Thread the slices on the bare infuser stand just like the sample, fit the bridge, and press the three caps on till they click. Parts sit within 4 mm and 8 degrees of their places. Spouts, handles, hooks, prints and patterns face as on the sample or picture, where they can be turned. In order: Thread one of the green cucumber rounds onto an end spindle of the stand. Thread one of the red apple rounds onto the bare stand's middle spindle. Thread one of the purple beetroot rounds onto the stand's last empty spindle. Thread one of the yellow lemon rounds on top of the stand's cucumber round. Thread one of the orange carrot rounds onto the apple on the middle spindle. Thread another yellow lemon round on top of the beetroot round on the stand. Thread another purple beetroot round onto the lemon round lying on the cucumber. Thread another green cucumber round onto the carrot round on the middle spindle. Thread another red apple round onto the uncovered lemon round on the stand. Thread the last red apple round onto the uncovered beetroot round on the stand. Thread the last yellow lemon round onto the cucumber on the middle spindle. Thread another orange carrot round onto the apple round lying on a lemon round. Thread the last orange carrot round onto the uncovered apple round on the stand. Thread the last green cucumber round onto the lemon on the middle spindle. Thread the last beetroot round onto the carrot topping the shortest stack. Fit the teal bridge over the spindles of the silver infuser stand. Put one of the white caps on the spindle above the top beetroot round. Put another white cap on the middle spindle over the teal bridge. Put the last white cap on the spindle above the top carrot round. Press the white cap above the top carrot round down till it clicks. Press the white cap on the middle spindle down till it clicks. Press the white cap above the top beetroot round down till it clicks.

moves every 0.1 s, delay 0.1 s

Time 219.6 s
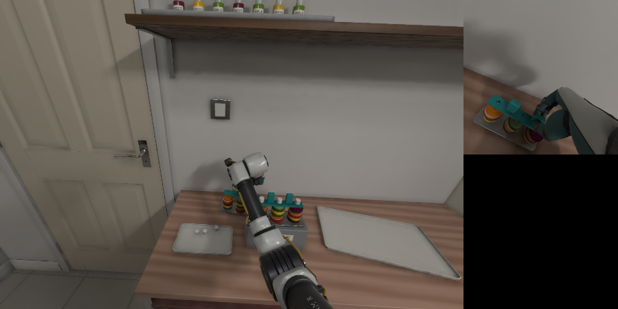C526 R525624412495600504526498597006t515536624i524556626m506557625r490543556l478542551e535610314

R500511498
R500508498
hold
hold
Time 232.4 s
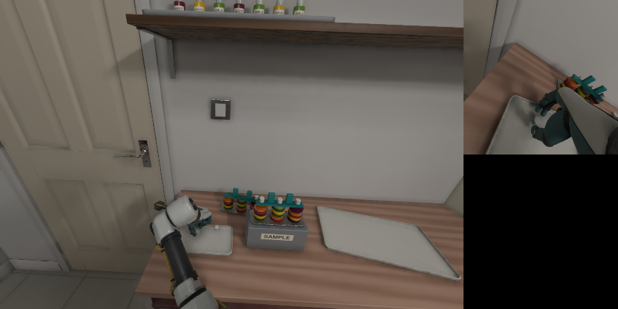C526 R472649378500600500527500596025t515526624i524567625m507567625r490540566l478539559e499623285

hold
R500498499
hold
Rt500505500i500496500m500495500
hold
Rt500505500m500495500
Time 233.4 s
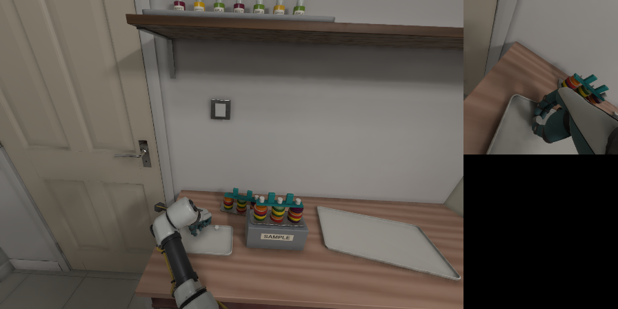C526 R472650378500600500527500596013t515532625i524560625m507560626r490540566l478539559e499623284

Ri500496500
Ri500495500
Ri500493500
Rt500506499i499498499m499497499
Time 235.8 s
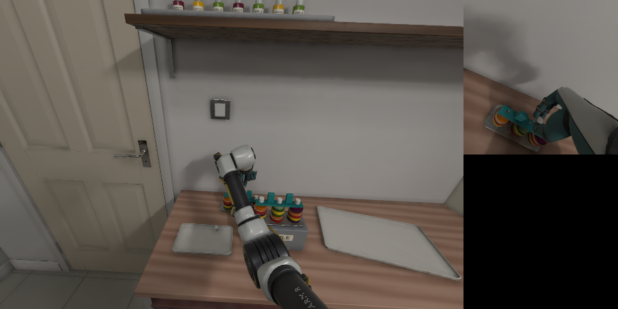C526 R517620413500600500527500596009t515533625i523554625m507560625r490542558l478541553e525603317

Ri500499500
Rm499494498r499500501
R499499498
R499506498
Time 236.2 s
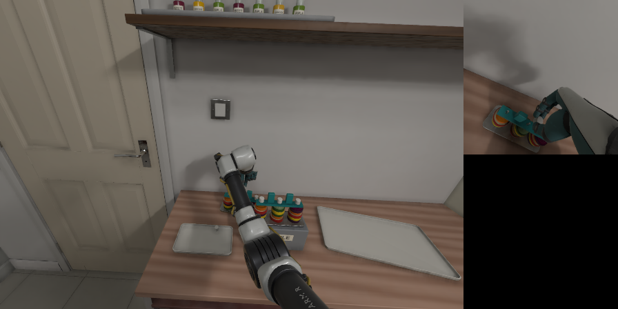C526 R518620414500600500527500596009t515533625i523555625m506560626r490543558l478541553e525603317

R498514498
R499516499
R499512499
R500506499
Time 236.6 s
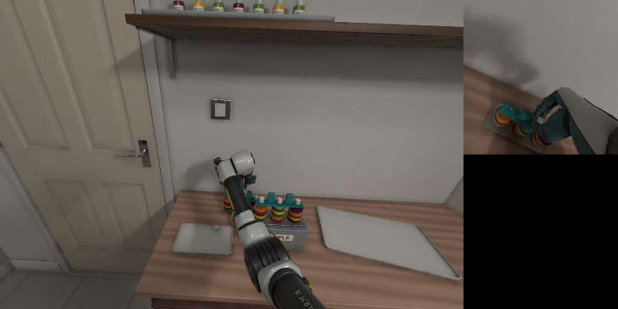C526 R517625414500600500527500596009t515533625i524554625m506560626r489542559l478541553e525605316

R500504498
R500503499
R501504499
R501504499
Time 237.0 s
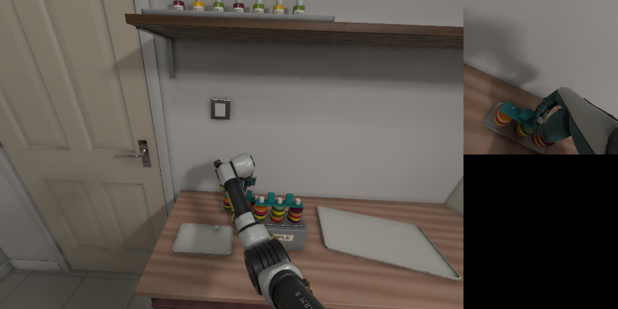C526 R517628414500600500527500596009t515533625i524554625m506560626r489542559l478541553e526606315

R501504498
R500503499
R500503499
hold
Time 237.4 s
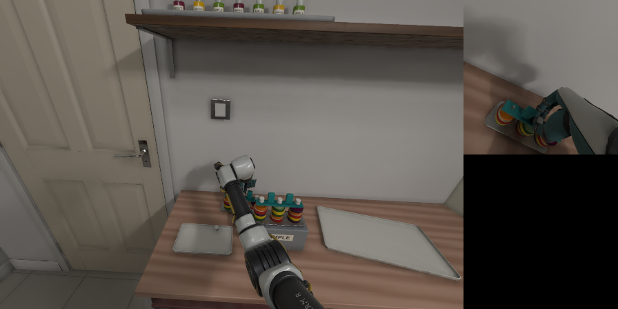C526 R518630414500600500527500596009t515533625i524554625m506560626r489542559l478541553e526607315

R500501498
Rt499508498i500498499m500494497r500500499
Rt499509497m500493497
Rr500500498l500500499
R500499498t500505499i500499500m500497499r500500499
R500497498t500500501i500501500m500500501r500500501l500500501
Rt500498500i500503500m500502500l500500501
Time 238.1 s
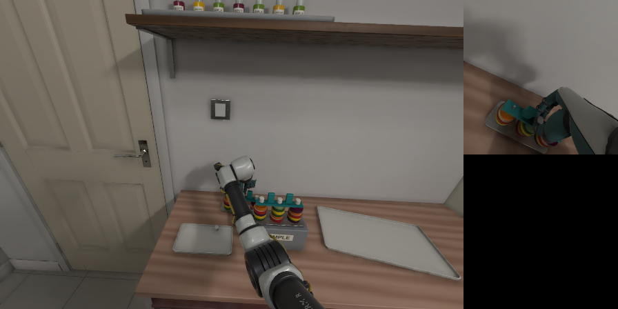C526 R518631414500600500527500596008t515533624i524554625m506559625r490542557l478541552e526607315

R500497499t500496500i500505500m500504500
R500493499t500492499i500512500m500508499r500500502l500500501
R499484499r500499504l501499503
R499472498500499500500t500497500m500503500r500499504
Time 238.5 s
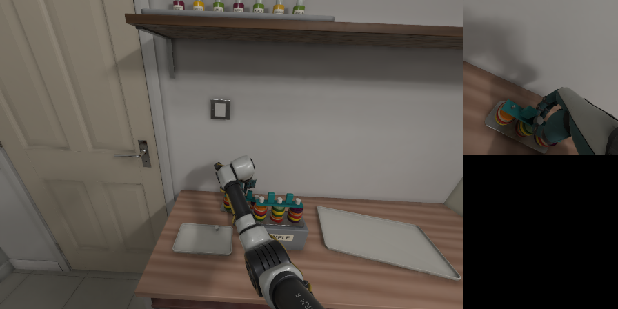C526 R518630414500600500527500596018t515529625i524559625m506564626r490542559l478541553e526607315

R499461498t500501500r500500503l501498505
R498459496500495500500r500500502l501498503
R495465493500489500500r500500502l501499503
R492478489500483500500l500500502
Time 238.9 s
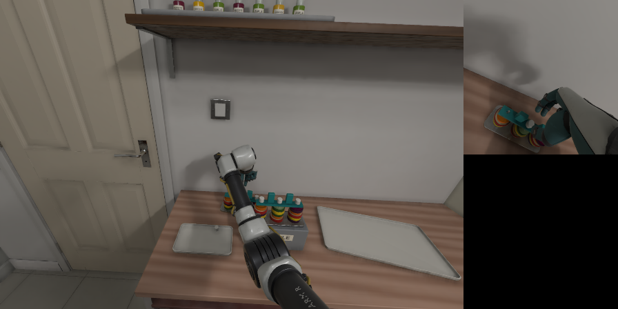C526 R517620414500600500526500597026t515526624i524567625m506567626r490542563l479539557e525602318

R490488488500480500500r500499501
R489495487500479500500r500499501
R489499487500478501500
R490502487500478501500r500499501
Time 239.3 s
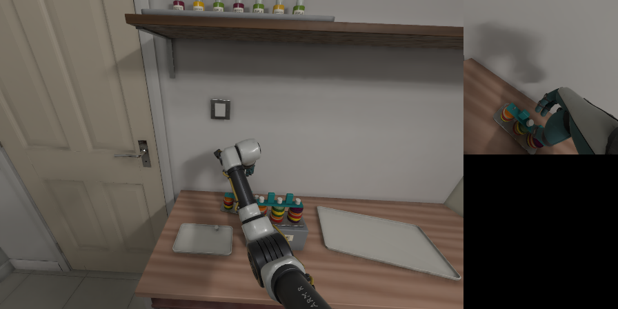C526 R514613410501600500501500600025t515527624i524567625m506567626r490541565l478539560e528604317

R490502487500478501500
R490503487500478500500
R490504487500479500500
R489505487500479500500
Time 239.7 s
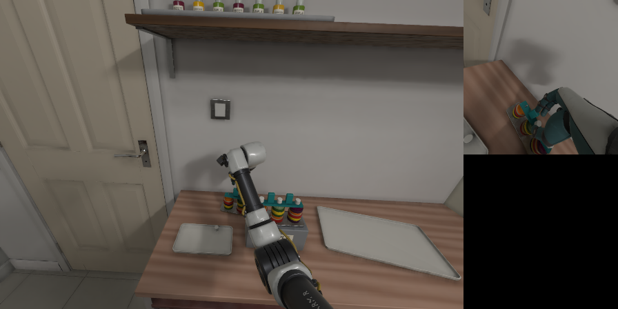C526 R510614406500600500476500597025t515527624i524567625m506567626r490540566l478539560e532607316

R489505487500478500500
R489505487500478500500
R490507487500478501500
R489507488500479501500
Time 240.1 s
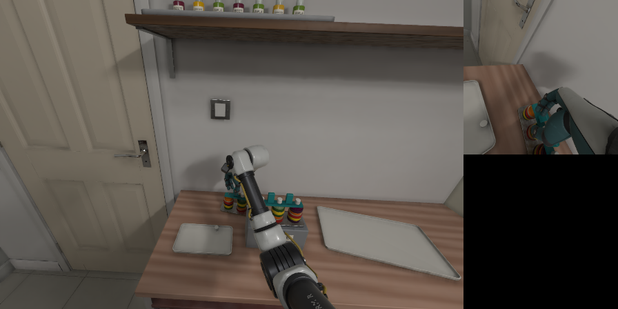C526 R506617401501600500446500584025t515527624i524567625m506567626r490540566l478539560e536609315

R490506488500479501500
R490507487500479500500
R490508487500478500500
R489508487500478500500
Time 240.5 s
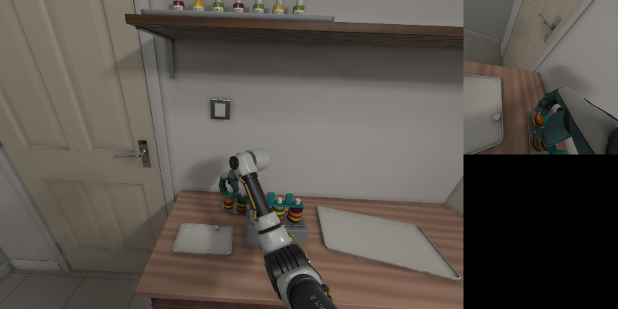C526 R502620397500600500425500566025t515527624i524567625m506567626r490540566l478539560e538609315

R489508487500478500500
R489509487500479500500
R489510487500478500500
R489510487500478501500
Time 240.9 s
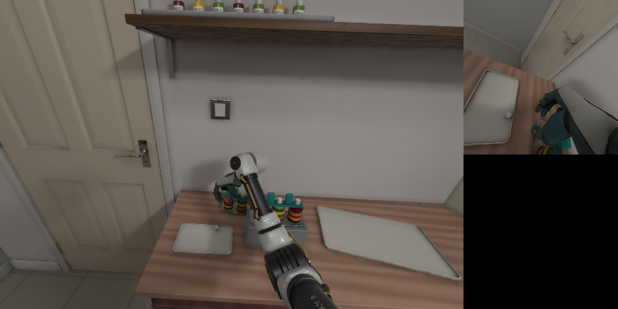C526 R498624392500600500409500542025t515527624i524567625m506567626r490540566l478539560e538609315

R490511487500478501500
R490513487500479500500
R489514487500479500500
R489518487500479500500
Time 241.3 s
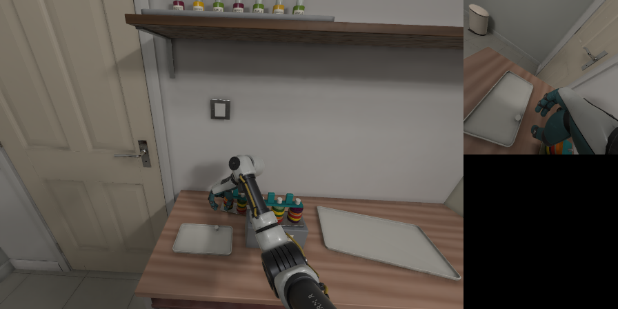C526 R494629388500600500401500514025t515527624i524567625m506567626r490540566l478539560e536608315

R490524488500479500500
R492526490500483500500
R494524493500489500500
R498515496
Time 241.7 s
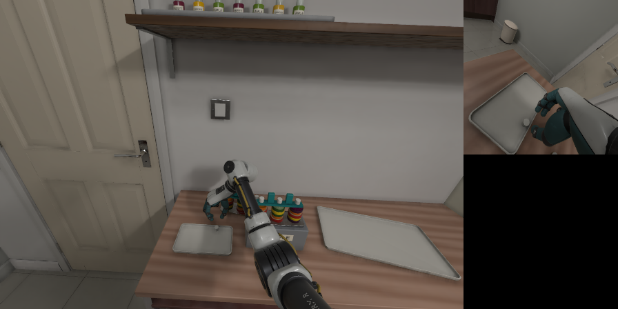C526 R491637384500600500401500490025t515527624i524567625m506567626r490540566l478539560e531608315

R499507497
R500501498500500500500
hold
R500498499
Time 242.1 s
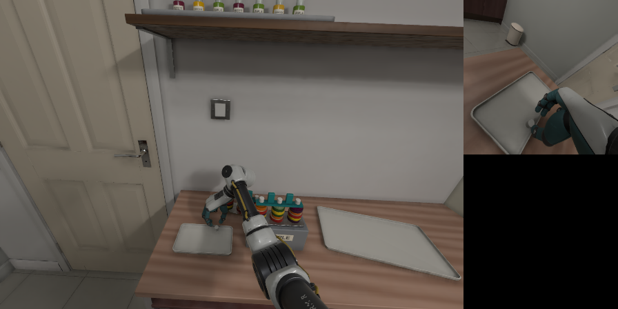C526 R490643383500600500401500483025t515527624i524567625m506567626r490540566l478539560e531608315

R500498499i500501500m500499500
R502504498t500505499i499499500m500497499r500500499l501500499
R504510497t500501500i500498500m500499500r500501500l501500500
R503516496t500504499i500499500m500498499l500500499
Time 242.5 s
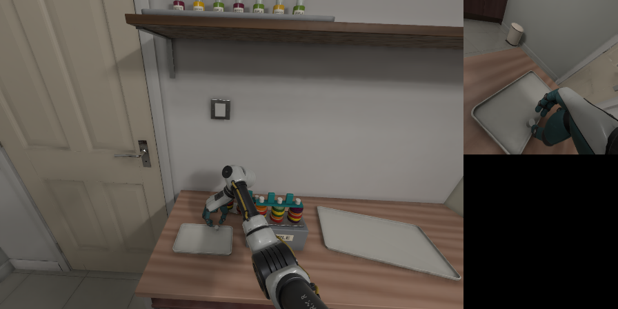C526 R490644383500600500401500483024t515528624i524567625m506566625r490540566l478539560e531608315

R501516497t501507499i500497500m500497499r500500497l500500498
R500511498t500499500i500500501m501500500r500500501l500500501
Rm500501501r500500501l500500501
Ri500501500m500502501
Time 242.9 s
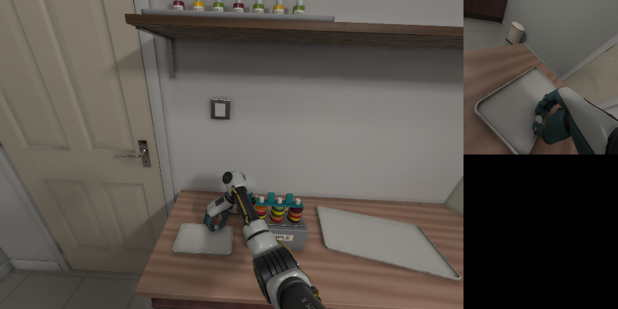C526 R491650383500600500401500483017t515532624i524565626m506564625r490540565l479539559e531610313

hold
hold
Rt500504500i500495500m500495500
hold
Ri500495500m500495500
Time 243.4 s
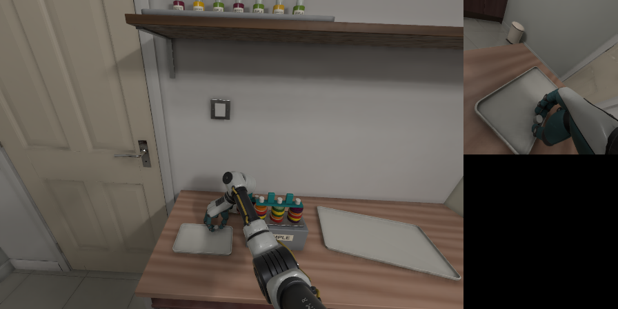C526 R491650383500600500401500483018t515530624i524563626m506563626r490540566l478539560e531610313

Rt500503501i500495500m500495500
Rt500499500i500495500m500499500
Ri500495500
Ri500494499
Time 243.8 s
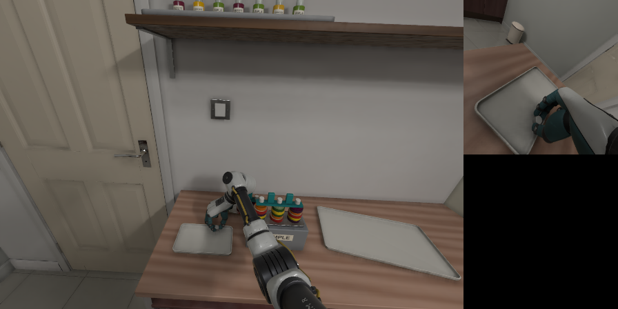C526 R491650383500600500401500483012t515531625i524557626m506560626r490540566l478539560e531610313

Ri500494500
Rt500506499i499499499m500497499r500500499l501500499
Rt501507499i499500499r500500497l501500498
R499494498t501507499i499500499m500497499l501500497
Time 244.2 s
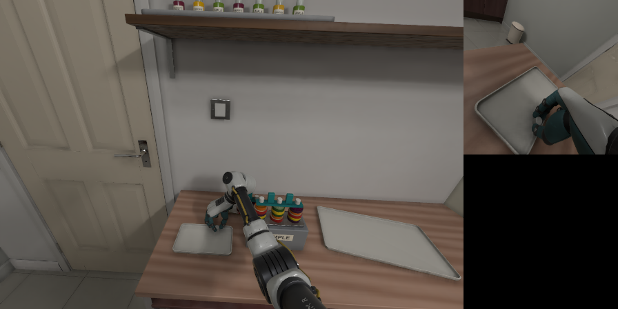C526 R491650383500600500401500483011t515531624i524554626m506559625r490540566l479539559e531610313

R499486498i500498499r500500497
R500473500500501500500i499496499m500497499r500500497l500500498
R501460502500504500500t500506499m500496499l500501498
R502454505500509500500r500501497l500501498
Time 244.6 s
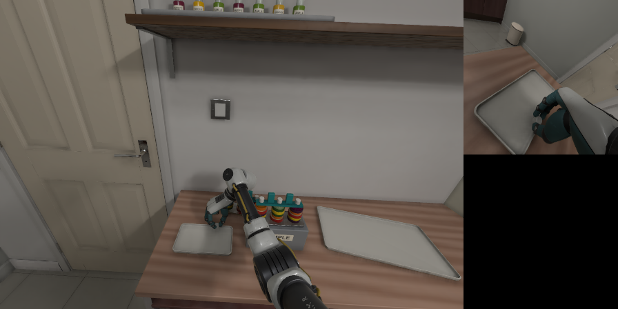C526 R491644383500600500401500484010t515532624i524555625m506559626r490540562l479539556e532610314

R503458509500515500500l500501498
R505466512500519500500t501507498r500501498l500501498
R505474514500521500500
R505479514500521500500
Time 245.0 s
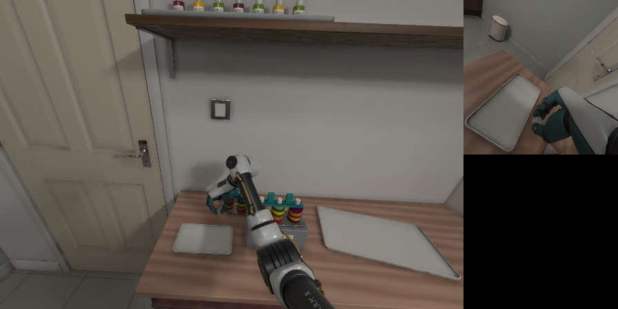C526 R493630387500600500400500504010t515532625i523555626m506559626r490541559l478541554e533607316

R504483514500521500500
R504485514501521500500
R505488514501522499500
R505489514500522499500
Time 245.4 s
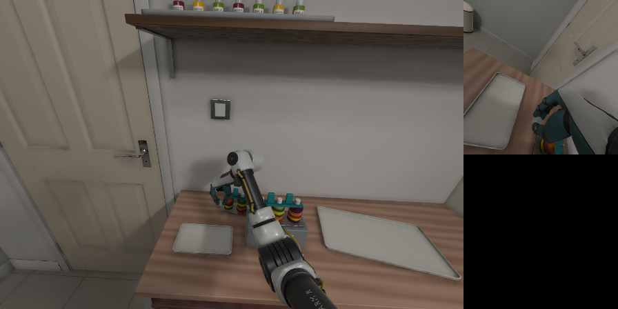C526 R494624393500600500405500531010t515532624i523555626m506559626r490541559l478541553e534606317

R504490513500521500500
R504490513500521500500
R505491514501521500500
R505491514500522500500
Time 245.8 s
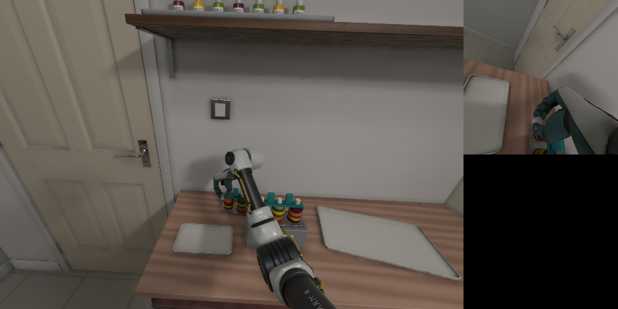C526 R496621398500600500418500557010t515532624i523555626m506559626r490541559l478541553e533606317

R504491514500521500500
R504492514500521499500
R504492514501521499500
R505493514501522499500
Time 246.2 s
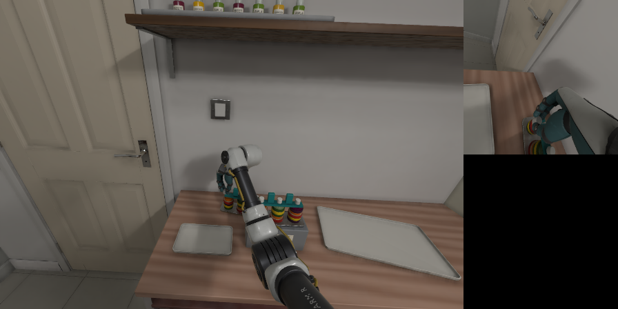C526 R498618404500600499434500575010t515532624i523555626m506559626r490541559l478541553e530604317

R504494513501521500500
R505495513500521500500
R505496513500521500500
R504497514500522499500
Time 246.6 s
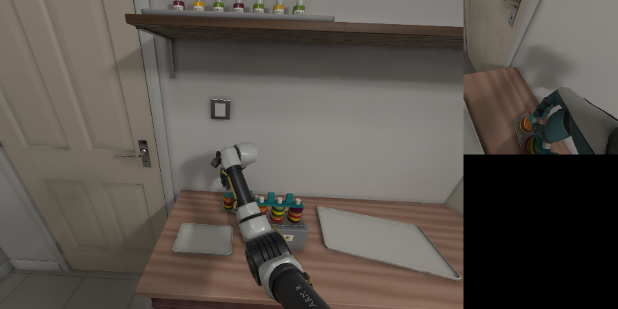C526 R500617410500600500461500592010t515532624i523555626m506559626r490541559l478541553e526602318

R504500514500522499500t500506498i500497499m500495497r500501499
R504503512501519499500
R503508509501514500500i500498499m500496498
R502509505501509500500
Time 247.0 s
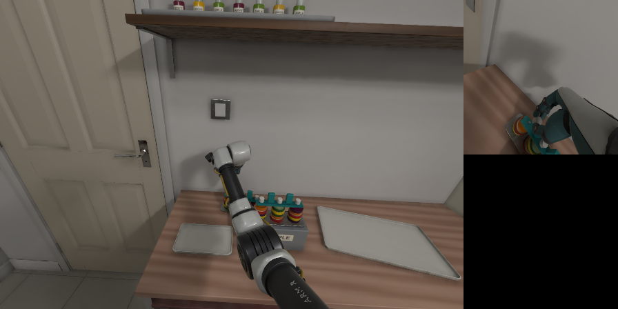C526 R502618416500600500486500599010t515532624i524555625m507558625r490542558l478541553e521598319

hold
R500500499
hold
hold
hold
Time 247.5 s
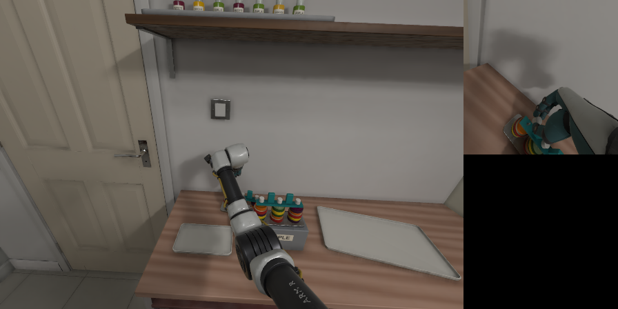C526 R502620417500600500492500600010t515532624i524555625m507558625r490542558l478541553e520598319

R500507499
R500516499
R501519499
R500513499
R500507499
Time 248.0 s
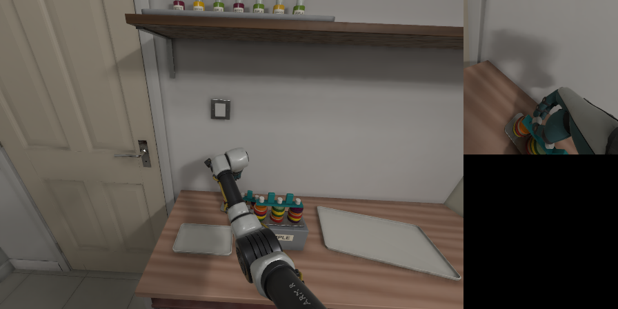C526 R503625417500600500492500600010t515532624i524555625m507558625r490542558l478541553e520600318

R500503498
R500502499
R501503499
R500504499
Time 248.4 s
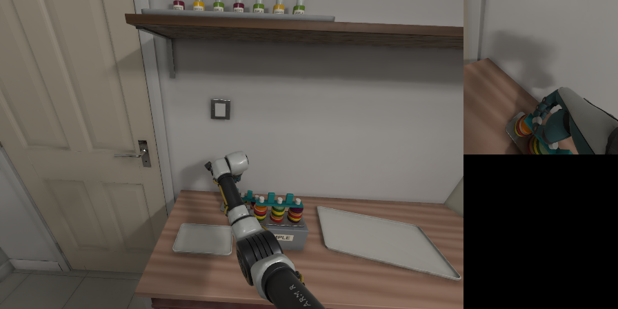C526 R503628417500600500492500600010t515532624i524555625m507558625r490542558l478541553e521601317

R500503499
R500504499
R500504499
hold
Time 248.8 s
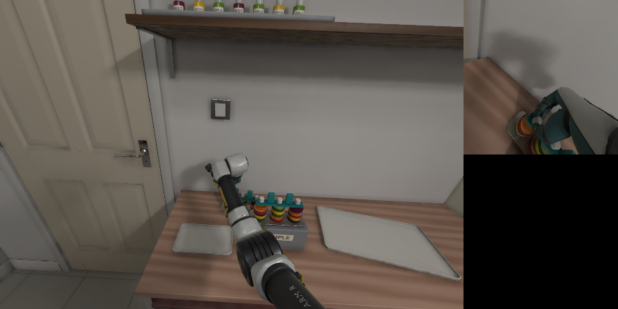C526 R503630418500600500492500600010t515532624i524555625m507558625r490542558l478541553e521601317

R500501498
Rt500509498m499496498l500500499
Ri499497499m499495498r500500499
Rr500501498l500501498
R500500498t500504499i500499500m500498499r500500499l500500499
R500498498t500499500i501500500m501500500r500500501l500500501
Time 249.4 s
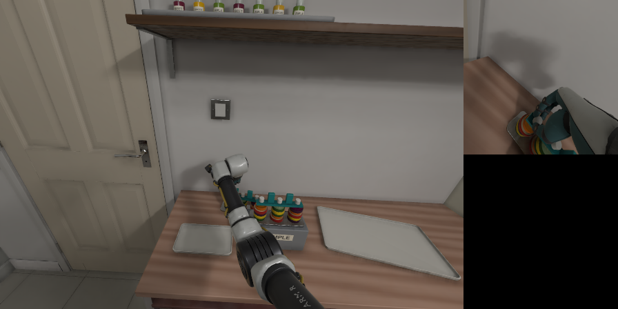C526 R503630418500600501492499600009t515532624i524555625m506558625r490543557l478541552e521602317

R500497498t500497500i500502500m501502500
R500497498t500496500i500504500m500504500
R500493498t500492500i500513500m500509500r500500502l500500502
R500486498t500494500i500512500m500509500
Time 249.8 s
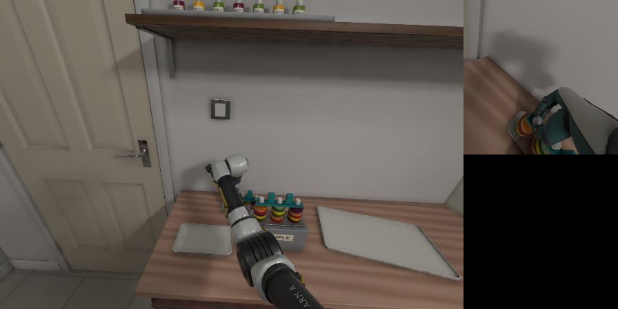C526 R503630417500600500492500600016t515529624i524558625m506561625r490542558l478541553e521602317

R500475498500501500500t500498500i499508500m500506500l501498503
R500466497r500498504l501498504
R500467491500505500500l500499502
R500479481500512500500r500499504l500500502
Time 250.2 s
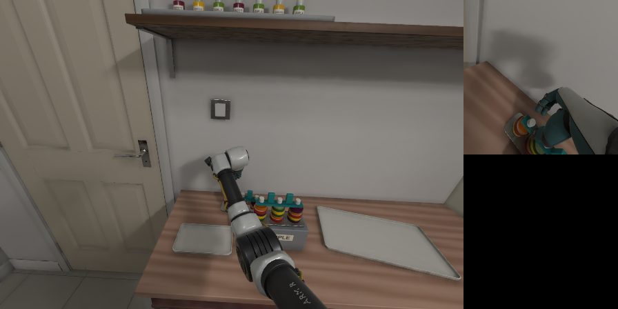C526 R503623417500600500493500600029t515525624i524568625m506568625r490542561l478539556e520599318

R500492474500516500500l500500502
R500499476500516500500r500500502
R501501483500511499500
R500500491
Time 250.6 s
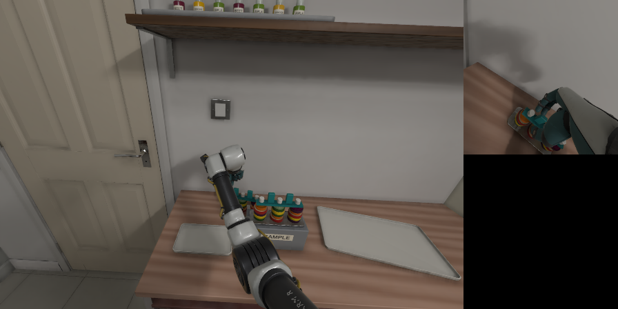C526 R503618409499600501512499599028t515525624i523568625m506568625r490541565l478539559e519604315

Rr500500501
hold
R500498499500500500500
Ri498508500m498492500
Ri498511500m498486494
Ri498511500m499486494
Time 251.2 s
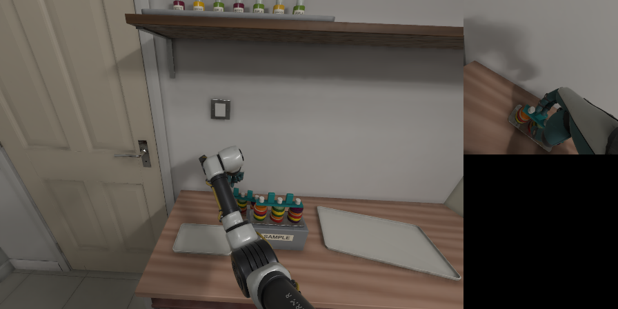C526 R503619408500600500514500599028t515525624i523568625m506568625r490540566l478539559e518605314

Rm500487493
Rm500488492
Rm500488492
Rm501489491
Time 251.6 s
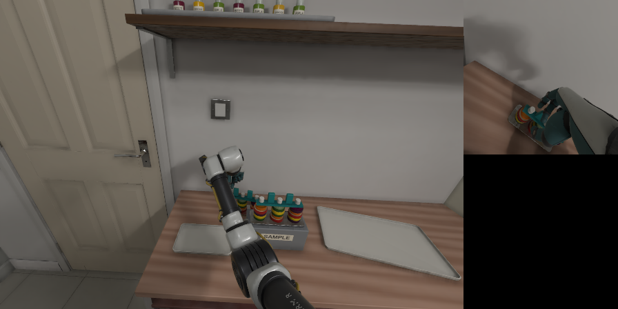C526 R503619408500600500514500599024t515525624i521580625m504549617r490540566l478539559e518605314

Rm501490491
Rm500493492
Rm500496494
Rm500498495
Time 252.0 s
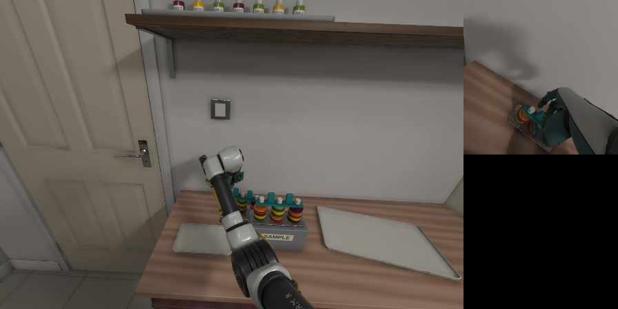C526 R503619408500600500514500599018t515525624i521580625m505536605r490540566l478539559e518605314

Rm500499495
Rm500500496
Rm500500496
R500504499m500500497
R501514499
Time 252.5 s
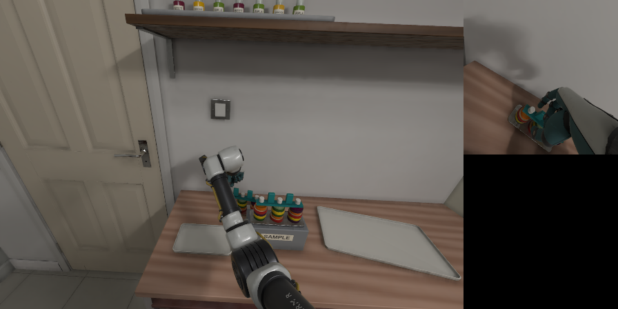C526 R503619408500600500514500599017t515525624i521580625m505534597r490540566l478539559e518605314

R501521499
R501518499
R500514498
R499512498
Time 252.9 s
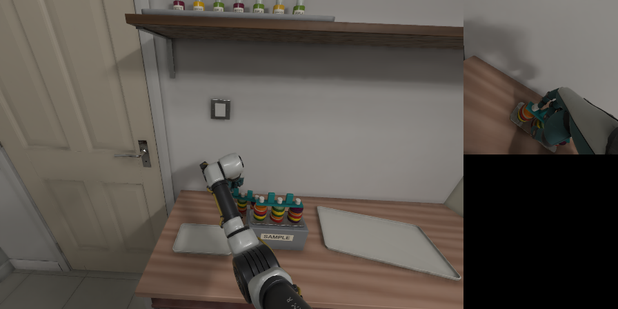C526 R504626408500600500514500599017t515525624i521580625m505534596r490540566l478539559e519608312

R499513497
R499517497
R499520496498500500500
hold
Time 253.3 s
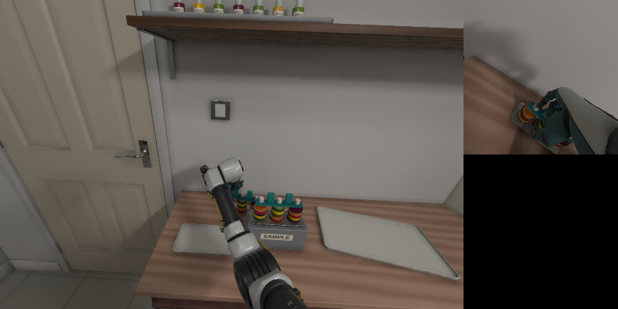C526 R503628410500600504514496599017t515525624i521580625m505534596r490540566l478539559e520610312

R500518497i500500501
Ri500498502
Ri500496502
Ri500496502
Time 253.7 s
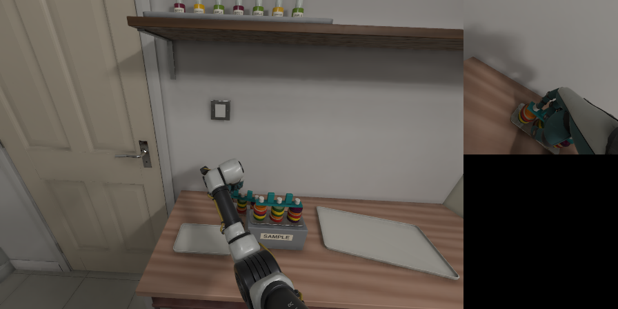C526 R503628410499600505514495599016t515525624i521579625m505534596r490540566l478539559e520611312

R499513497i501499501
R499507497i501501501
R499495497i501502500
R500482498i500503499
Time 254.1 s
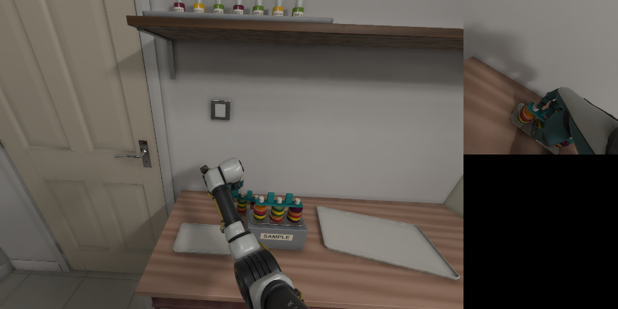C526 R504628410499600504514496599016t515525624i521579626m505534596r490540566l478539559e520610312

R506470497497502499500i500506498
R514464495499505500500i499502499
R526475490500510500500i500499500
R533489489500512500500
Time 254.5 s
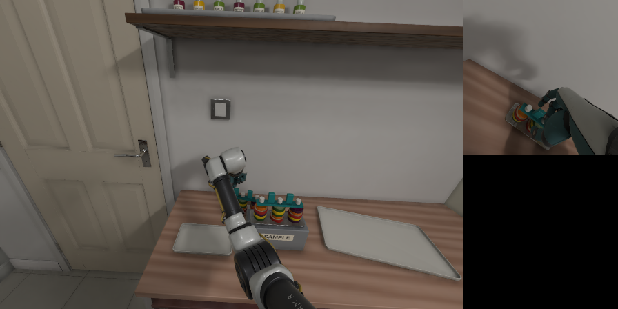C526 R506620408500600501517499599019t515525624i521584625m505534596r490540566l478539559e520607313

R530500491499511500500i500498500
R521503495499508500500
R510503497
hold
